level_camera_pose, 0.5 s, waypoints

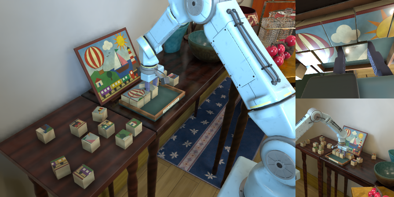R 11 552 860, 0 100 -1, 60 1 80, 38. Base. Camera 595, 1 57 82, 100 -1 0
R503638465500600499560501580038 B500500500

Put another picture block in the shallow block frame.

R502638464500600499560501580048
